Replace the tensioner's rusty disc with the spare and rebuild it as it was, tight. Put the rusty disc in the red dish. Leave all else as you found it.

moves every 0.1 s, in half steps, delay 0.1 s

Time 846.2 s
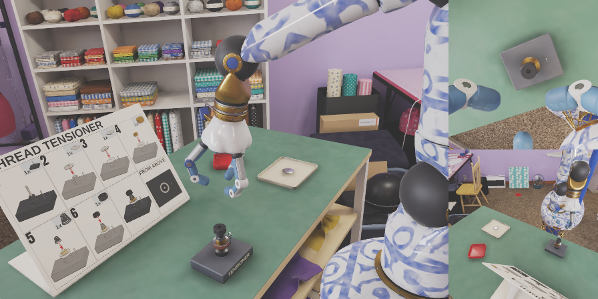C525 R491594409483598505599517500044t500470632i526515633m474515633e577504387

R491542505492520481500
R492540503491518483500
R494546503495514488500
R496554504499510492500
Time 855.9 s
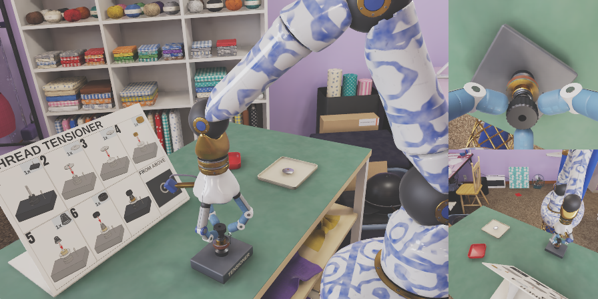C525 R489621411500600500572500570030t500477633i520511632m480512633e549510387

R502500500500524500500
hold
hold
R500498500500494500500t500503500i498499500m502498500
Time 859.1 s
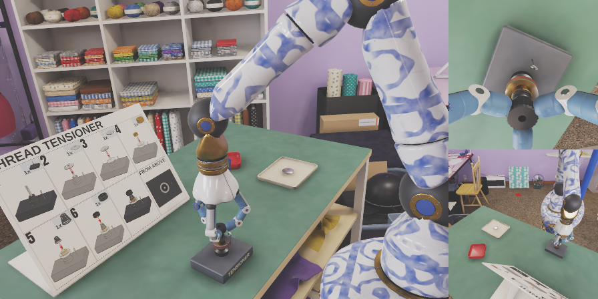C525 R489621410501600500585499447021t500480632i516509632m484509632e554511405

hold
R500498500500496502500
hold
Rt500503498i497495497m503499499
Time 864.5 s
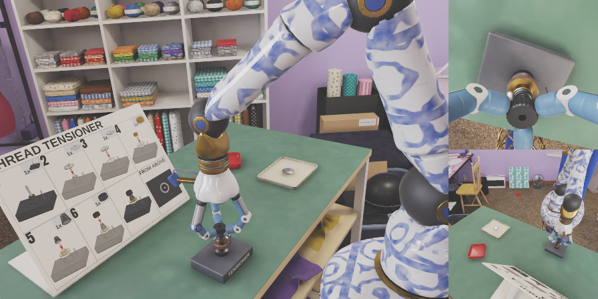C525 R489621411500600500564500577024t500478633i516510633m484509633e550510388

R498500500498392500500t500507497i494496495m508496495
R500500500498390500500m508496495
R500500500498388500500
R500500500498388500500i494495496
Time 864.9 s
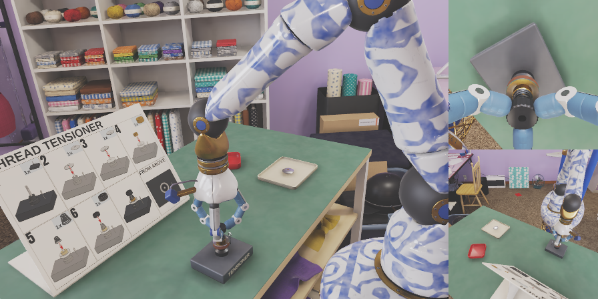C525 R488621411500600500498500600021t500480632i516510632m484509632e550510391

R500498498498388500500
R500498498498388500500
R500500498498388500500
R500500498498388500500
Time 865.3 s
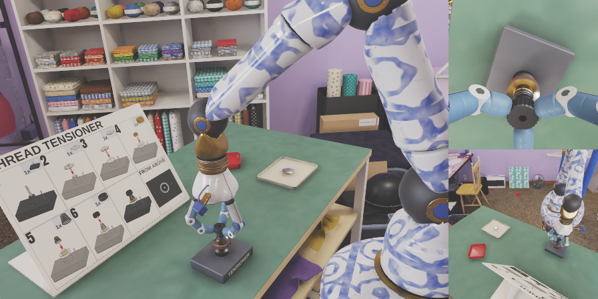C525 R488621411501600500417500556021t500480632i516510632m485509632e551510394

R500500498498390500500
R500500498498390500500
R502500498498388500500
R502500498498388500500
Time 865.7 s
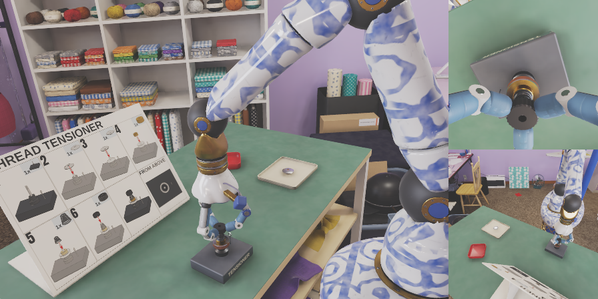C525 R488621410500600500403500475021t500480632i515510632m485509632e552510397

R502500498498388500500
R502500498498390500500
R502500498498390500500
R502500498498388500500
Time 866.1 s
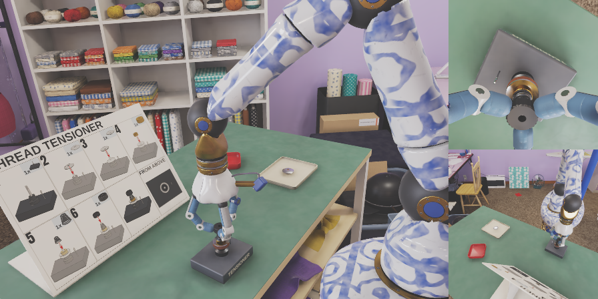C525 R488621410500600500446500416021t500480632i515510632m484509632e553510399

R504500500498388500500t500505497i495496497m507497496
R504500500498388500500
R504500500498388500500
R502500500498388502500
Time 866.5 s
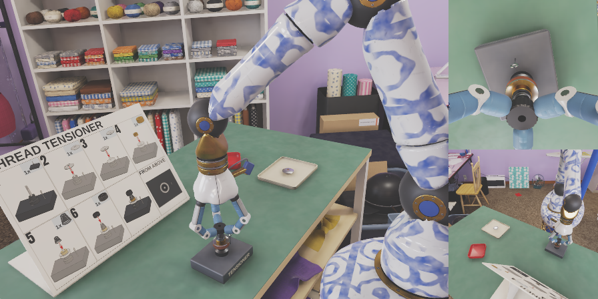C525 R488621410501600500528499404021t500480632i515510632m484509632e553510402

R502500502498390502500
R502500502500396500500
R502500502500436500500
hold
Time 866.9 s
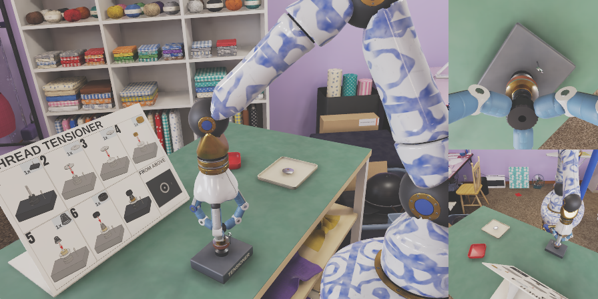C525 R489621410501600500590500456021t500480632i515510632m485509632e555511405

R502500500500496500500
R502500500500500500500
Rt500504498i496497497m506498497
R502500500500504500500t500501499i498499499m502499499
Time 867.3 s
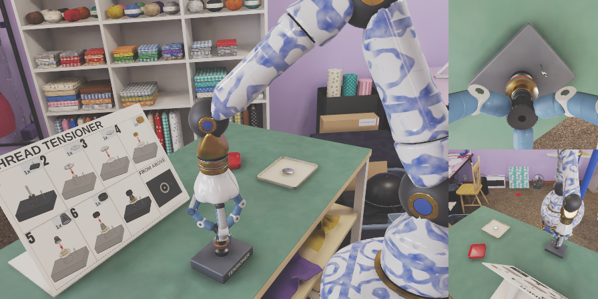C525 R489621410500600500594500465021t500480632i516510632m485509632e555511406

R500500500500512500500t500499500i500501500m499500500
R500500500500552500500t500499500i501501500m499501500
R500500500500596500500t500498500i502501500m498501500
R500500500502616500500t500498500i502501500m498501500
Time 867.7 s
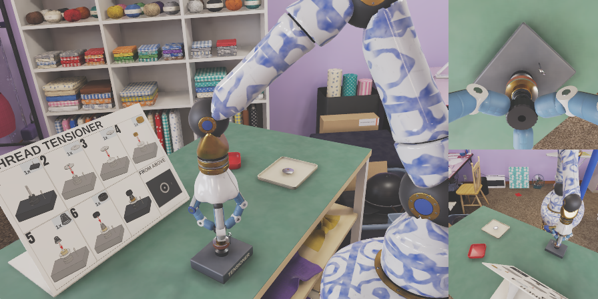C525 R489621410500600500586500449024t500479632i517510632m483510633e555511405

R500500500502616498500
R500498500502616500500
R498498500502616500500i501501500m498501500
R498500500502616500500
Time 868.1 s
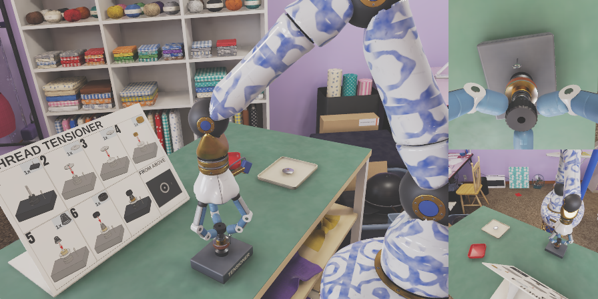C525 R489621410500600500505500400028t500477632i518511632m482511633e553510400

R498500500502616500500i501500500
R500500500500616500500
R500500500500618500500
R500500502502616498500
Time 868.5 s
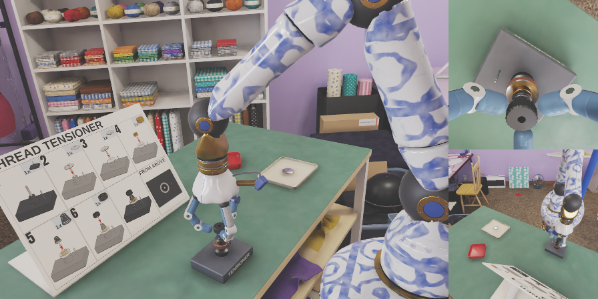C525 R488621410500600500433500426030t500476632i519512632m480512633e553510398

R500500502502616498500
R500500502502616500500
R500498500502616500500i501500500
R500498500502616500500
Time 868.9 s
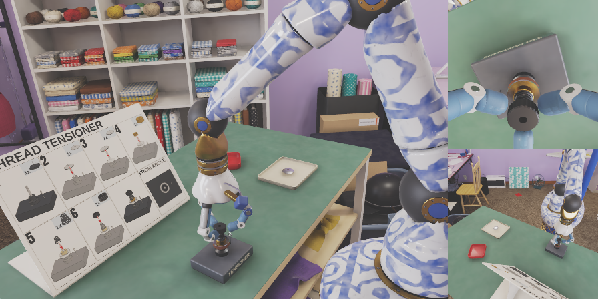C525 R488621410501600500401501516030t500476632i519511632m480512633e551510394

R500500502502616500500
R500500502502616500500
R500500500502616500500
R502500500502616500500
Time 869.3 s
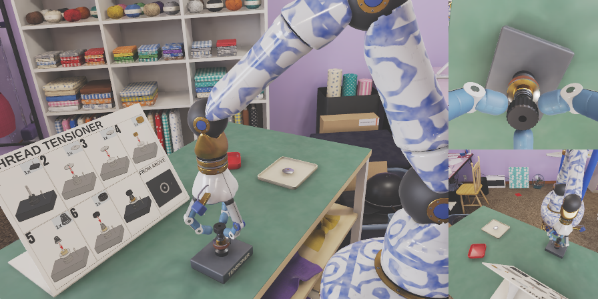C525 R488621411501600500440500580030t500476632i520511633m480512633e551510392

R502500500502616500500
R502498500502616500500
R502500500502616500500
R500500498502618500500
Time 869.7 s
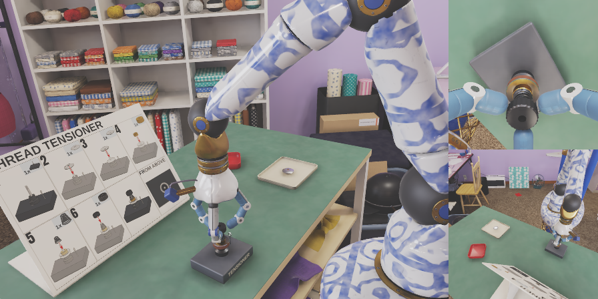C525 R489621411501600500525500597030t500476632i520511633m480512633e550510390

R500500500502608500500
R500500500502566500500
R502500500500522500500
hold
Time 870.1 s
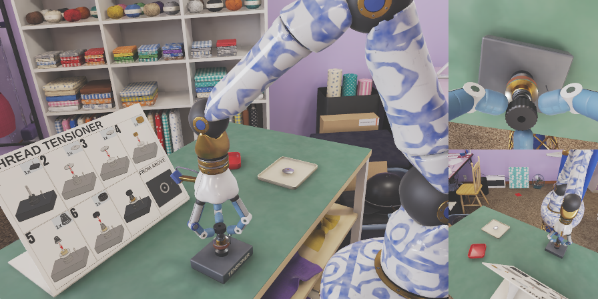C525 R489621411500600500583500556030t500476632i520511633m480512633e550510387

R500498500500500500500
hold
R500500500
Rt500503500i498499500m502498500
R500500500500496500500t500505500i496498500m504497500
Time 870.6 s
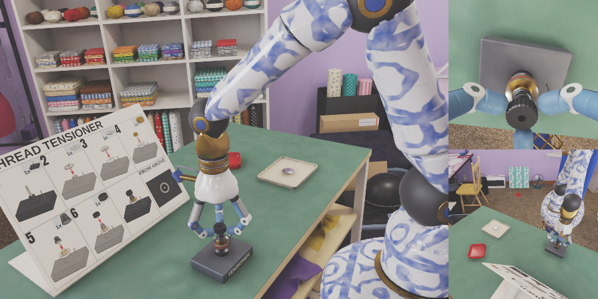C525 R489621411500600500584500554030t500477632i520511632m480511633e550510387

R500500500500488500500i496498500
R500500500500472500500t500499500i496498500m505498500
R500500500500450500500i498499500m501500500
R500500502498422500500t500502499i498498498m503499498
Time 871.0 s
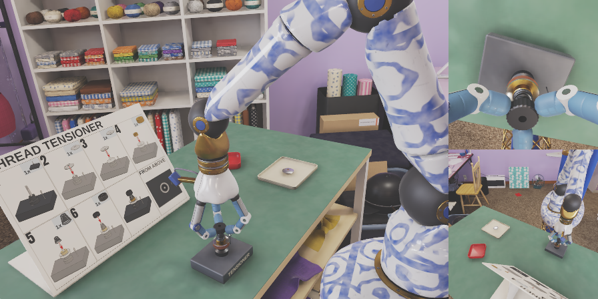C525 R489621410500600500570500571024t500478633i517510633m483509633e550510388

R500500502498400500500t500505497i495497496m505498496
R500500500498390500500t500506497i493495495m508496495
R498498500498390500500
R498498500498390500500
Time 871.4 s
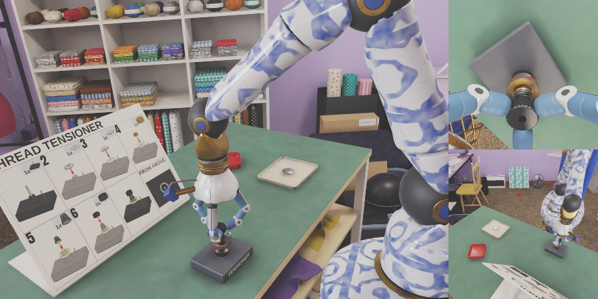C525 R488621411501600500498500600022t500480632i516510632m484509632e550510391

R500498500498388500500i494496496
R500498498498388500500
R500498498498390500500
R500498498498388500500
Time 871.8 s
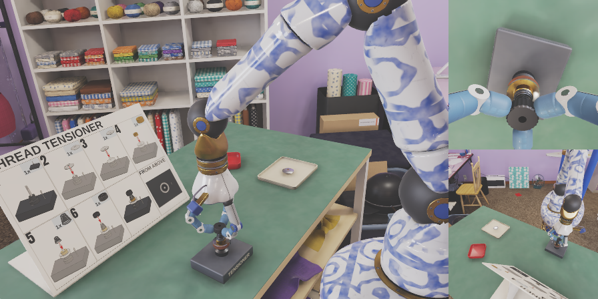C525 R488621411501600500431500572022t500480632i516510632m484509632e551510392

R500498498498388500500
R500498498498388500500
R500498498498388500500
R502498498498388500500
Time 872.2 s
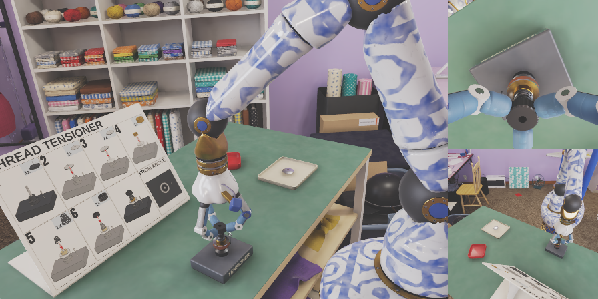C525 R488621410501600500400501495022t500480632i516510632m484508632e552510395

R502498498498390500500
R502498498498390500500
R502498498498388500500
R502498498498388500500
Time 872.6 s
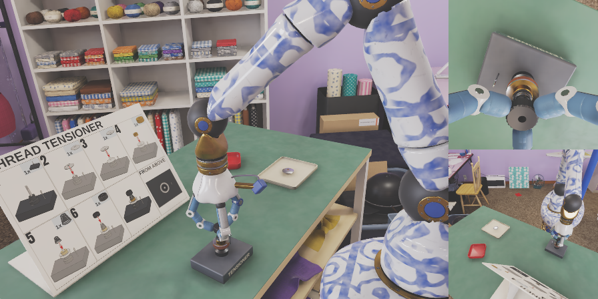C525 R488621410500600500437500422022t500480632i516510632m484508632e552510398

R502498500498388500500
R504498500498390500500
R504498500498390500500
R502498500498388500500
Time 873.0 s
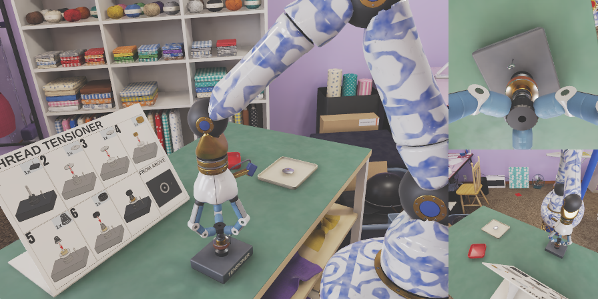C525 R488621410501600500527499404022t500480632i516510632m484508632e554510402

R502498500498388500500
R502498502498390502500m507498496
R502498502498396502500
R502498502500436500500
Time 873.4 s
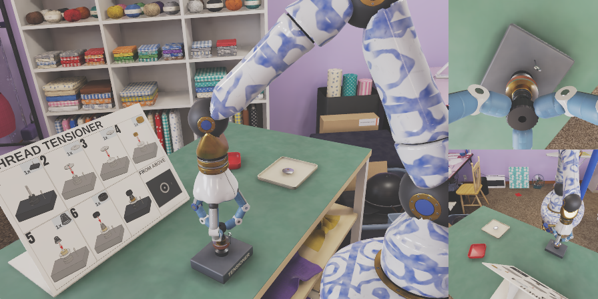C525 R489621410500600499585499447022t500480632i516510632m484509632e554511404

R502498500500478500500
hold
hold
R500498500500504500500t500504498i495498498m505498497
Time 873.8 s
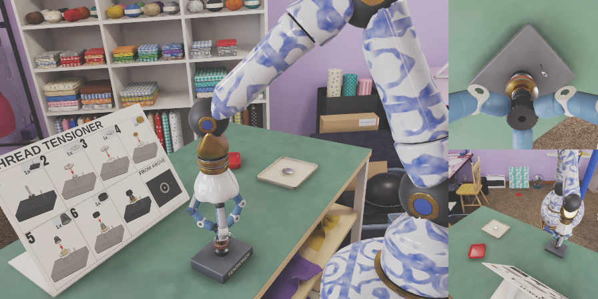C525 R489621410500600500594500465022t500480632i516509632m484509632e555511406

R500498502500512500500t500501499i498499499m502499499
R500498500500552500500t500499500i501500500m499500500
R500500500502596500500t500498500i501500500m499500500
R500500500502614500500t500498500i502501500m498501500
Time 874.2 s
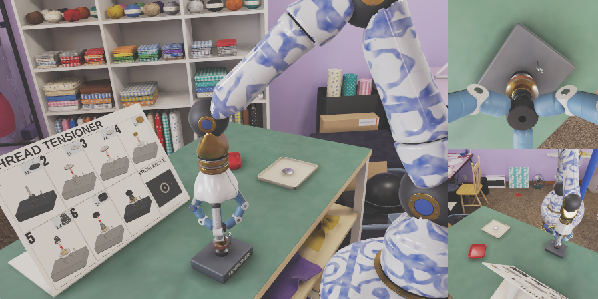C525 R489621410500600500580500440024t500479632i517510633m483510633e555511405

R500500500502616500500t500498500
R500500500502616498500i501501499
R498500498500616498500
R498500500502616500500
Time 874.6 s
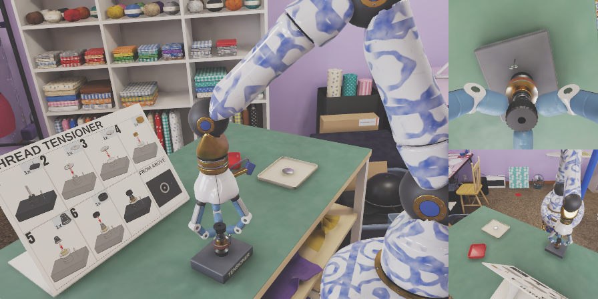C525 R488621410501600500493500400028t500477632i518511632m481511633e553510400

R500500500502614500500i501501500m499500499
R500500500502616500500m499501500
R500500502502616500500i501501501
R500498502502618500500
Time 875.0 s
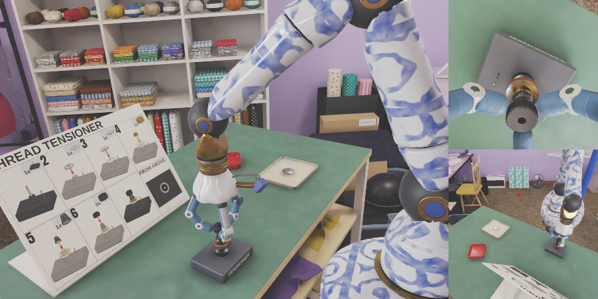C525 R488621410500600500419500442029t500477632i519511632m481511632e552510397

R498498500500618500500
R498500500500616500500
R500500502502616500500
R502500502502616498500
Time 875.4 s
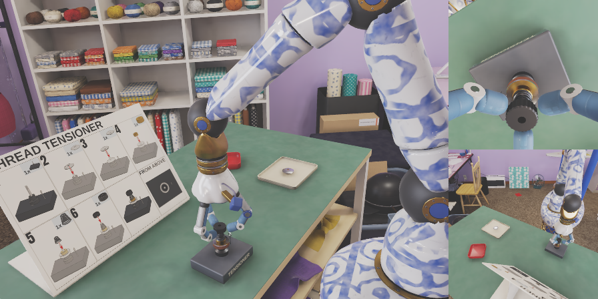C525 R488621410500600500401500516030t500476632i519512633m481511632e552510395

R502500500502616500500
R500500500502616500500
R500498500502616500500
R500500502502616500500
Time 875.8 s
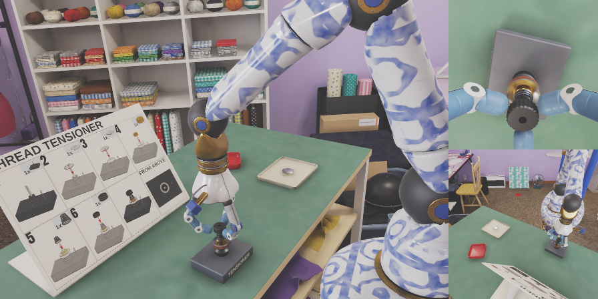C525 R488621410500600500450500587030t500476632i519512633m481511632e551510392

R502500500502616500500
R502500500502616500500
R502498500502616500500
R502500500502616500500
